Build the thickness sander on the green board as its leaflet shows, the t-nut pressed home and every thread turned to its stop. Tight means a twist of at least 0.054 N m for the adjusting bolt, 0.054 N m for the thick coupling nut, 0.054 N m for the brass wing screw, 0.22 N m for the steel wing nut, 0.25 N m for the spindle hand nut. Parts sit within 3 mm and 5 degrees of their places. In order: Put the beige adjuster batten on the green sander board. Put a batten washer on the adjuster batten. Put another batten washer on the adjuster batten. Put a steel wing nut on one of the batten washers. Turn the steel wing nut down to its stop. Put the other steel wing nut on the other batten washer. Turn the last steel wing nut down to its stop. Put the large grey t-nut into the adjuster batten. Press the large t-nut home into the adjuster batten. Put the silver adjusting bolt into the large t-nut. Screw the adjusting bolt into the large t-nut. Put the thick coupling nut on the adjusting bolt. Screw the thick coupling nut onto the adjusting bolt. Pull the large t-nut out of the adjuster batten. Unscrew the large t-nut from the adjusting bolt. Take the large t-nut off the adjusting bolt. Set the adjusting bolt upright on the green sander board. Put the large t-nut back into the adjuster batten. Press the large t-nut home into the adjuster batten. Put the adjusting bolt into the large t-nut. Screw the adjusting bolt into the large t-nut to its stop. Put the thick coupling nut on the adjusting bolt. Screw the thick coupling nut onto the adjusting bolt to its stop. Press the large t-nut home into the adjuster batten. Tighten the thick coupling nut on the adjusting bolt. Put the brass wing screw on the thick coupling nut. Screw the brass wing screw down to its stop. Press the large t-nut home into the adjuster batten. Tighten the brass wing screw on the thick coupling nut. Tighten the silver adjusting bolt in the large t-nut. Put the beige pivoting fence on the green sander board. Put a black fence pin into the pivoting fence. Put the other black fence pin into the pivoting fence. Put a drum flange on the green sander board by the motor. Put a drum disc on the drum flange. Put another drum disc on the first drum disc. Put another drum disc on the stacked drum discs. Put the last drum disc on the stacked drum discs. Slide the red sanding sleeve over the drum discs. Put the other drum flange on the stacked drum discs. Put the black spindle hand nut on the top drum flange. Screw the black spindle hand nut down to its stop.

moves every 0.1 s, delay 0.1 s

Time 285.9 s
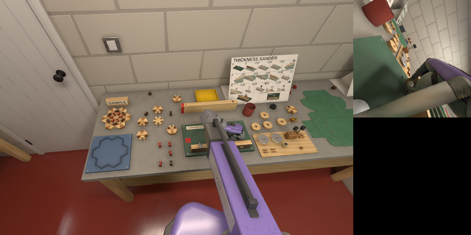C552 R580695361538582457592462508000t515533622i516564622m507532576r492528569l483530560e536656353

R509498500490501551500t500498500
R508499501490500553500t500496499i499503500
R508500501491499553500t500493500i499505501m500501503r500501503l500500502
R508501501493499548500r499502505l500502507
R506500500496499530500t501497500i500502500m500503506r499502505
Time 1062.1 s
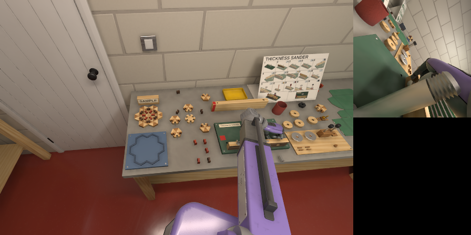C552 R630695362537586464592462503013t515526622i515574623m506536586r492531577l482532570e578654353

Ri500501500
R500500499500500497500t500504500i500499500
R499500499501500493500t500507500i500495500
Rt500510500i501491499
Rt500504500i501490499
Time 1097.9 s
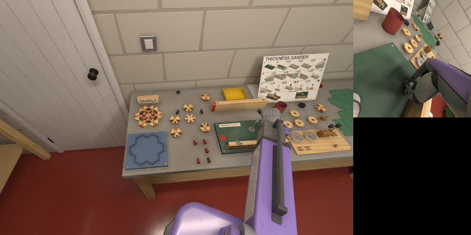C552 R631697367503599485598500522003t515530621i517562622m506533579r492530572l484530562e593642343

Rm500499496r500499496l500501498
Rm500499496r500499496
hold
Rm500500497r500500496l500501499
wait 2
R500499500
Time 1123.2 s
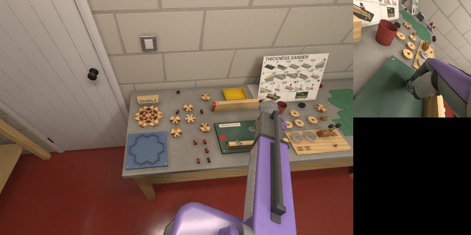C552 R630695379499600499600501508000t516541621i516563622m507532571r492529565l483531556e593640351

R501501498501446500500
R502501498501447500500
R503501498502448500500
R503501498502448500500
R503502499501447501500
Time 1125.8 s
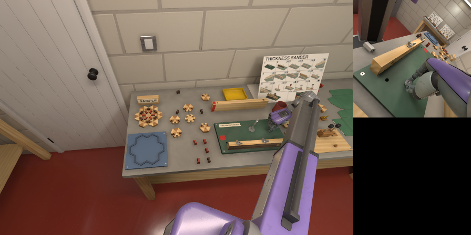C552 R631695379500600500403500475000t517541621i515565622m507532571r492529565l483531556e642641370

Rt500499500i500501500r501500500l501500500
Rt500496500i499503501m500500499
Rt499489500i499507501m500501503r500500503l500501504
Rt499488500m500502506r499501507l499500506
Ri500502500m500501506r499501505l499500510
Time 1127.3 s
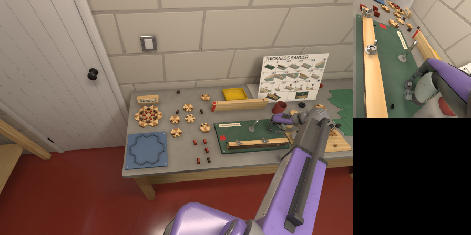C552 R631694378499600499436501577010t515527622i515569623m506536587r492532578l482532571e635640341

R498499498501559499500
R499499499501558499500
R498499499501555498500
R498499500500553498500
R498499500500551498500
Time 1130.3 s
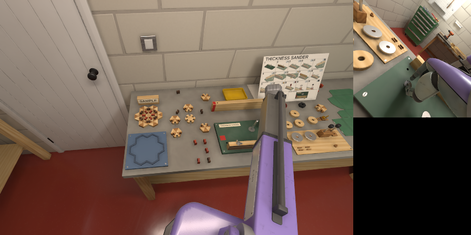C552 R630695379500600500529500404002t515535622i515570623m506536587r492532578l482532571e608641382

Rt500503500
Rt500503500
hold
Rt499503500
Rt499503500
Rt499504500
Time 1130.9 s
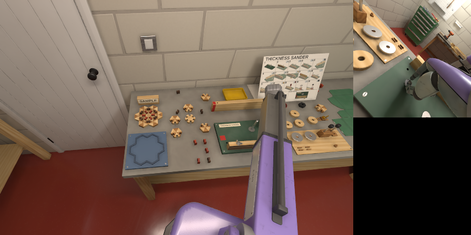C552 R630695379500600500529500404000t515539622i515570623m506536587r492532578l482532571e608641382

Rt500504500
Rt500501499i500495500m500500499
Rt500505497i501491499m500499497r500499497l501500498
Rm500498496r500499496l501499497
Rm500498496r500499496l501499496
Rt501509497i501492499m500498496r500499496l501499497
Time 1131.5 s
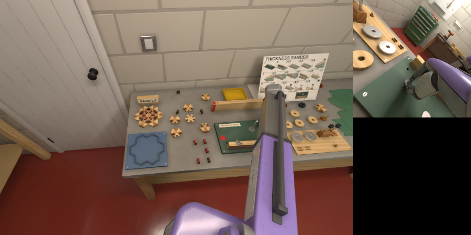C552 R630695379500600500529500404000t515541621i515565623m506536586r492531576l482532568e608641382

Rt501514494i502487497m500498496r500499496l501499496
Rt501515494i502487497m500498496r500499496l502500496
Rt501515494i502486497m501498496r500499496l502500496
Rt501513495i501490497m501498496r500499496l501500496
Rt501508498i501495499m501498496r500499496l501500496
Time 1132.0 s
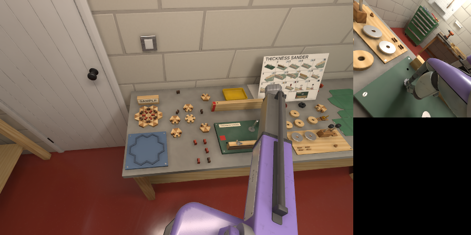C552 R630695379500600500529500404000t516542621i516562622m506535583r492529571l483531562e608641382

Rt500507498i500497500m500498496r500499496l500500498
Rr500500497
Rm500499496
R500500499m500499496l501500501
R500501499
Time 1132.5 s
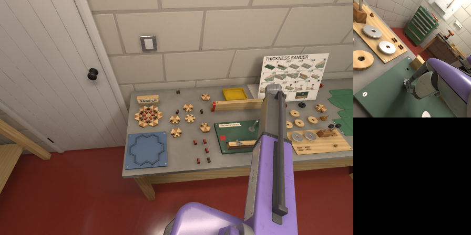C552 R630695379500600500529500404000t516541622i516563622m506535581r492529567l483531559e608641382

Rm500499496r499501499
R500501499i501495499m501499496
Rt501509497i501493499m501499496r499501498
Rt501510496i501491498m500499496r500500497l500500499
Rt501511495i502489497m500499496r500500496
Rt501512494i502487497m500499496
Rt501513494i502486497m500499496
R500501499500494500500m500499496l501500500
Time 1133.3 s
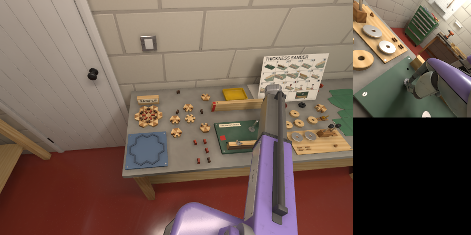C552 R630695379500600500529500404000t516543621i516563622m507534574r492529565l483531557e608641382

R500500499500480500500
R499500498500465500500t501513495i502487497
R499499497501454500500t501512496i502489497
R498499497501449500500
R499498497501463499500i502488496
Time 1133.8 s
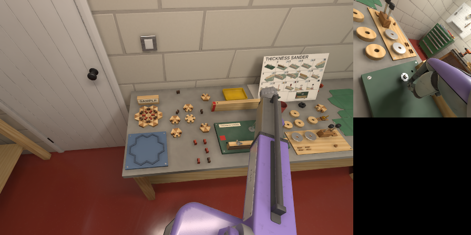C552 R630696378499600500565500424000t516547620i517557621m507533571r492529564l483530557e600641374

R499498498500483499500
hold
hold
R500499499500500500500t500503499i500497499r500500498l500500498
R500496499t500500499i500499499m500499500r500499499l500501500
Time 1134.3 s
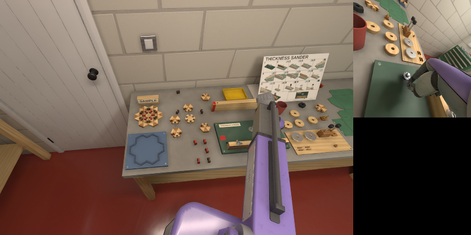C552 R629696378500600499586500449000t516547620i517557621m507534571r492529564l483530557e594641366

R501493499t499490501i499505501m500500506r499500503l500501504
R502491499500497500500t499480501i499511502m500502512r499501507l500501512
R504490500500494500500t499479501i499513502m500502509r499502512l500501509
R508491501501487500500m500501504
R512493502501482500500t500494500i499503500m500502506r500502506l500501502
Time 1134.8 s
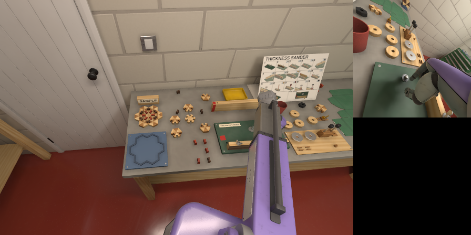C552 R630692378499600499589500454010t515527622i515569623m507535581r491530574l482531565e595639365

R513496502501480500500r500501503l500501505
R511500502501482499500
R507504501501488499500t500501500
R503508499
R500508499500499500500
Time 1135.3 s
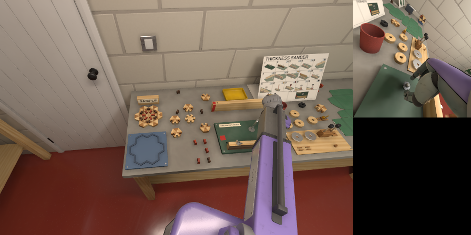C552 R635692380500600500598500480014t515524622i515571623m507537587r491531578l482532570e597638359

R500507499
hold
R500501499
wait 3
Rt500503501i500496500
R500499498t500504501i501495500
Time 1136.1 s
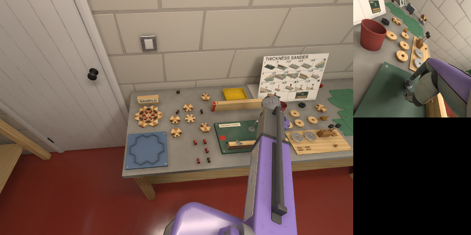C552 R635695380500600500598500481013t515525622i515571623m507537587r491531578l482533570e597640359

Rt500504500i501495499
Rt500506500i501495500
Rt500505500i500497500
Rt500505500i499500500
Rt500505500i500498500
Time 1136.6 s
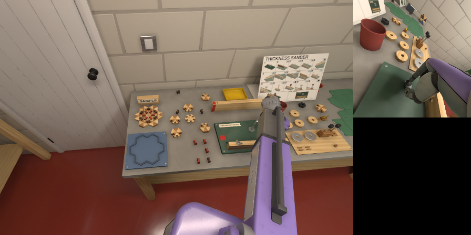C552 R635695379500600500598500481003t515532622i516564622m507537587r491531578l482533570e597640358

Rt500505499i501496499
Rt500504500i501495499
Rt500504500
Rt500502499i499502501m500499499r500500499
Rt501507497i500498500m500498497r500499496l501499498
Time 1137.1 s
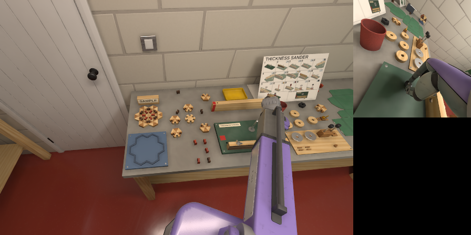C552 R635695379500600500598500481000t515536623i516561622m507537587r491531578l482533570e597640358

Rt501509496i501493499m500498496l501499496
Rt501507497i501492498m500498496r500499496l502499496
Rt501509497i502489497m500498496r500499496l502499496
Rt501510497m500498496r500499496l501499496
Rm500498496r500499496l501499496
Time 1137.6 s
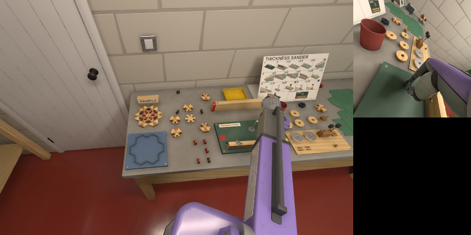C552 R635695379500600500598500481000t515539621i516561622m506534583r491530574l483531565e597640358

Ri501492498m500499496r500499496l501499496
Rt501511496m500499496r500499496
R500501499m500499496r500499496l500500498
Ri501491498m500499496r500499496
R501501499i501490498m501499496r500500496l500501499
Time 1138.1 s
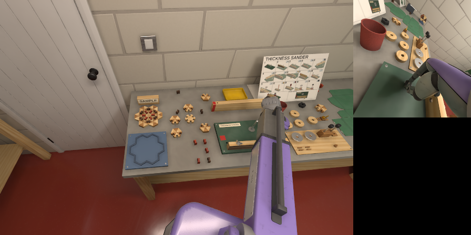C552 R635695379500600500598500481000t515539622i516561622m506533577r492528569l484530559e597640358

Rt501510497m501499496r500500496l500501499
Ri501491498m500499496l500501499
hold
R500501499t501511496m500500497r500500497
hold
R500501499500499500500
R500501499500488500500
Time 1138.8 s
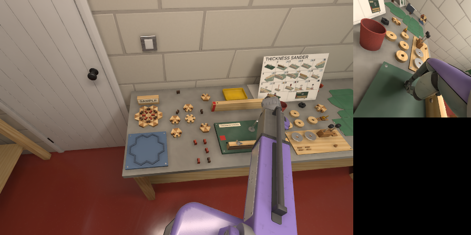C552 R636695379500600500598500481000t515539622i516560622m507532571r492528565l483531557e597641358

R500501499500473500500
R500501498500459501500
R500501498500450501500
R500501498501447500500
R501501498501447500500
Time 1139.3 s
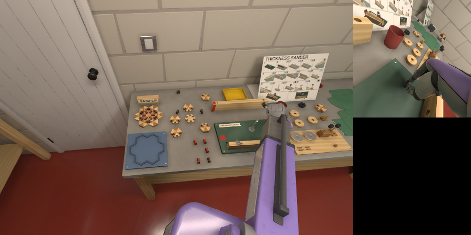C552 R635695379499600499595501530000t515539622i516561622m507532571r492528564l483531556e599640346

R501501498501447500500
R502501499501447500500
R502501499502446500500
R502501499501446501500
R502501499501444501500
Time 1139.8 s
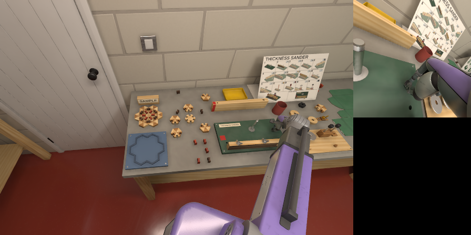C552 R636695379500600499535501594000t515539622i516561622m507532571r492528564l483531556e614640333

R501501500501444501500
R501501500501444501500
R501501500500444501500
R501501500500444502500
R501501500500444502500
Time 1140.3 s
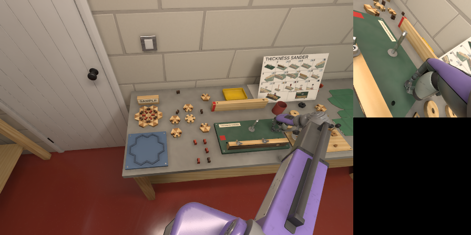C552 R636695379501600500443501582000t515539622i516561622m507532571r492528564l483531556e637640340

R501501500499444501500
R501501500499445500500
R501500500499449501500
R500500501499455501500
R500500501499468501500
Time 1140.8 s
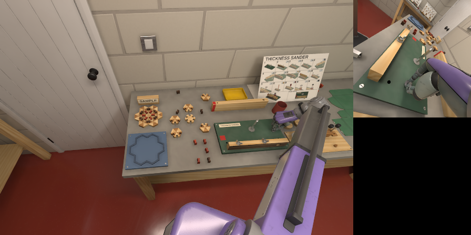C552 R636695379500600501400500503000t515539622i516561622m507532571r492528564l483531556e648641363

R500500500499484500500
hold
hold
hold
Rt501507498i501494499
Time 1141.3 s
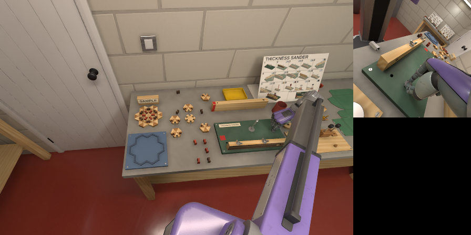C552 R636695379500600500403500475000t515539622i516561622m507532571r492528564l483531556e647641370

R500499499t500502500i500498500r500500499
Rt500499500i500501500r500499500l500500499
R500499499r499500500l499500500
Rt500499499i500501500r500501500l500500501
Ri500501500r500501500l500500501
Rt500497500i499503501l501500500
Rt500492500i499507501m500500505r500500503l501500504
Rt500490500i499508500m499502511r500501507l500501505
R500498499i500505500m499503508r500501505l500500506
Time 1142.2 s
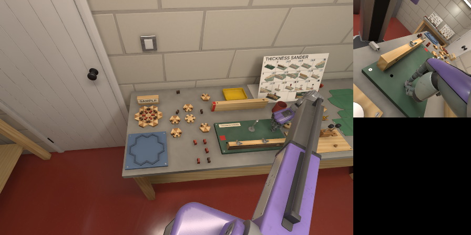C552 R636695379500600500403500475000t515534622i515565623m507532572r492529566l483531557e646641370

Ri500501500m500501504r500500503l500501509
Rm500501503r499502507l500501509
R500499499500503500500m500501503l500500505
R500498499500518500500m500502504r499501503l500501504
R500497498501535500500r500501501
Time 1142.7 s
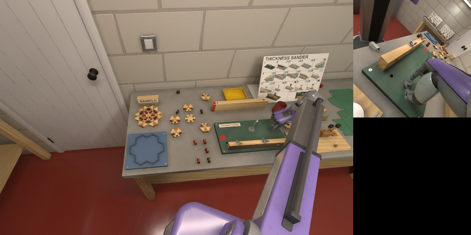C552 R636695379500600500403500476010t515526622i515569623m507534582r491531577l482532568e647641370

R500498497501550500500m500501503
R499498497501556500500
R499499498501559500500m500500502
R499499498501560500500
R499499498501560500500
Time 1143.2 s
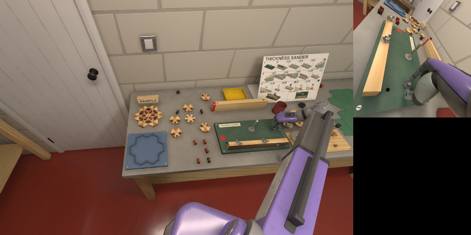C552 R636694379500600499415501553011t515526622i515569623m507536586r491532578l482532570e644640349

R498499498501559500500
R498499498501560499500
R498499499501560499500
R498498499501558499500
R498498500501556499500
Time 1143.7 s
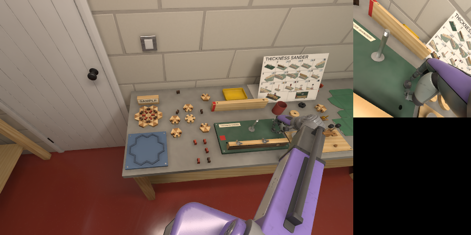C552 R636694378499600499502501600011t515526622i515569623m507536586r491532578l482532570e623639332

R498499500500554498500
R498499501500552498500
R499499501500553498500
R499499501500556498500
R500499501500559498500
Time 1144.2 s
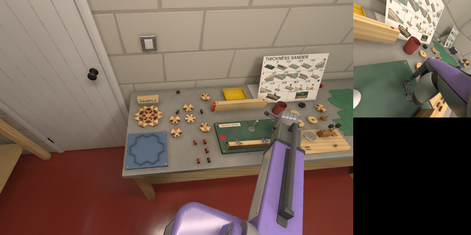C552 R635694379498600500582501558011t515526622i515569623m507536586r491532578l482532570e603639338

R500499501499560499500
R500499501499560499500
R500499501499560499500
R500500501499560499500
R501500501498560500500
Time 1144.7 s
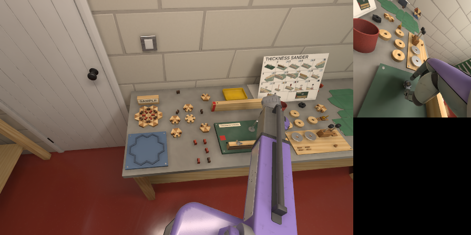C552 R635694379500600502592501460011t515526622i515569623m507536586r491532578l482532570e598640363

R501500501498556501500
R501500500499547501500
R500500499499531501500
R500499499499515501500
hold
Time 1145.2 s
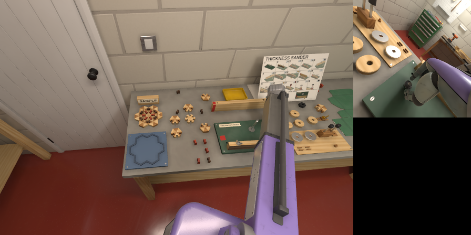C552 R635695379500600501531501405011t515526622i515569623m507536586r491532578l482532570e612641382

hold
R500499499500500500500
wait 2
Rt500503500i500497500
R500499500t500504500i500495499
Rt500504500
Rt500504500i500497499
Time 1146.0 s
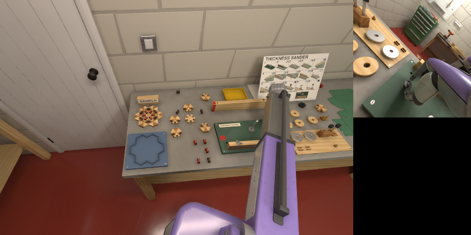C552 R635695380500600500527500404008t515528622i515567623m507536586r491532578l482532570e613641383

R499499499t500503500i500501500
Rt500503500i500502501
Rt500504500i500503501
Rt500504500i500500501
Rt500504500i500496499
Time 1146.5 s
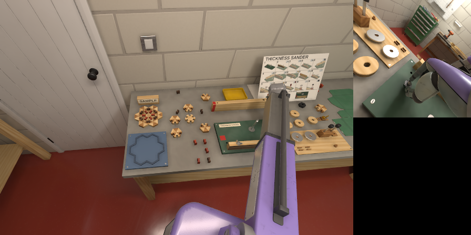C552 R635695380500600500527500404002t515534622i515566623m507536586r491532578l482532570e613641383

Rt500503500i500495499
Rt500503500i500497499
Rt500503500i500502500
Rt500499500i499507501
Rt500503498i500501500m500500499r500499499
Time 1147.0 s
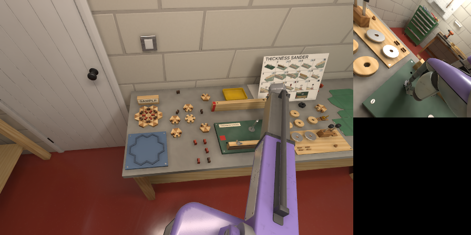C552 R635695380500600500527500404000t515538622i516563622m507536586r491532578l482532570e613641383

Rt501508496i501494499m500498496r500499496l501499497
Rt501509496i501491498m500498496l502499496
Rm500498496r500499496
Ri501495499m500498496r500499496l502499496
Rm500498496r500499496l501499496
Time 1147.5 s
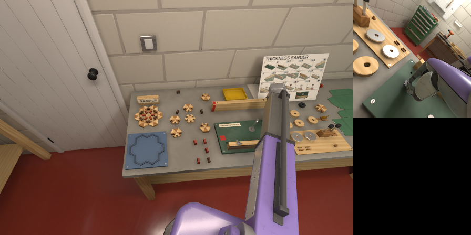C552 R635695380500600500527500404000t516541620i516563622m507535584r492531575l483531566e613641383

Rt500506498m500498496r500499496l501499496
Rm500499496r500499496l501500496
Rm500499496r500499496
Rm500499496r500499496l500500498
Rm500499496r500499496l500500498
R500500499m500499496r500500496
R500501499m500499496r500500496l500501499
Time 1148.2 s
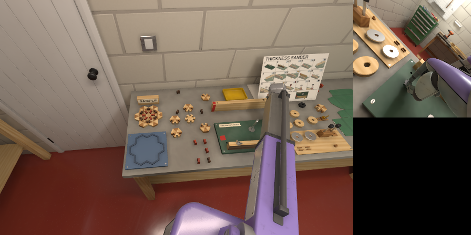C552 R635695380500600500527500404000t516541620i516563622m506533577r492529568l483530559e613641383

Rm500499496l500501499
R501501499m500499496r500500497
hold
Rm500500497
hold
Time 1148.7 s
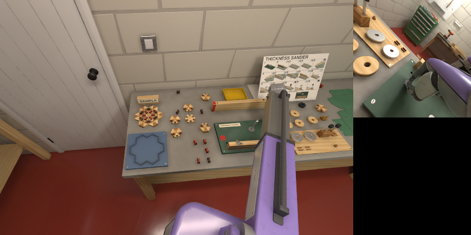C552 R635695380500600500527500404000t515541620i516564622m507532570r492529564l483531556e613641383

hold
R499500498500486500500
R499500498500470500500
R498500497500456500500
R498500498501449500500
R498500497501446500500
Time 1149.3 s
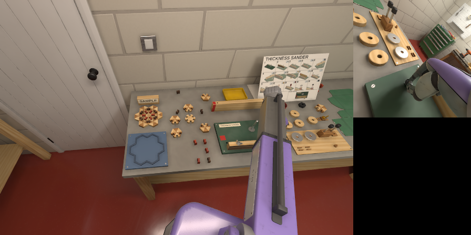C552 R635695379499600500565500424000t515541620i516564622m507532570r492529564l483531556e606641377

R499500497500445499500
R499500497500445499500
R500500496501445499500
R500500496501445500500
R500500496501445500500
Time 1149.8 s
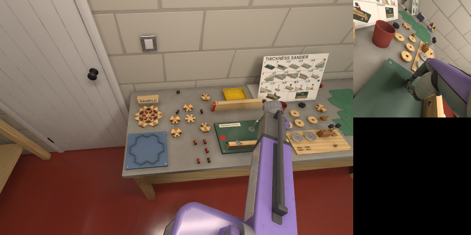C552 R635695378500600499600501508000t516541620i516564622m507532570r492529564l483531556e597640353

R501500497501446500500t501505499i500494499
R502500497502447500500
R503500498502447500500
R503500498501448501500
R503500499501446501500t500505498i501492498
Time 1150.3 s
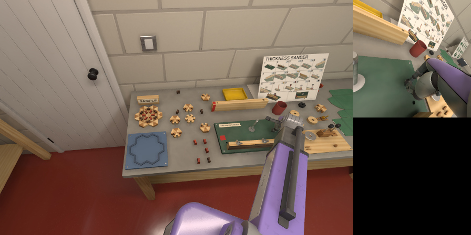C552 R635695378500600499554501584000t517542621i515565622m507532569r492529564l483531556e607640334

R502500499501446501500
R503500500501445501500
R503499500501445501500
R503499501501444501500
R502499501500445501500
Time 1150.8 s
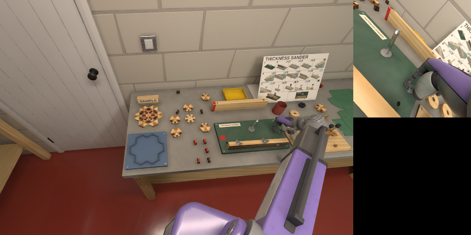C552 R636695378501600500465501593000t516541621i516563622m507532569r492529564l483531556e630640334

R502499501500444501500
R502499501500445501500
R501499502499445501500
R500499502499445501500
R500499502499450501500
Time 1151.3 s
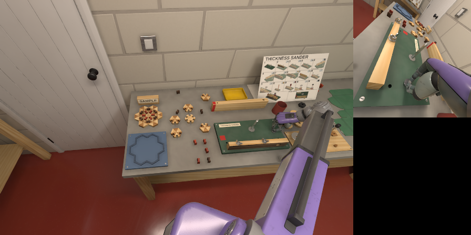C552 R637695378501600501403501525000t516541621i516563622m507532569r492529564l483531556e647641353

R500499501499457501500
R499499501499472500500
R499499500499487500500
Rt499505498i501496499
Rt498502499i500499500m500500501l501500502
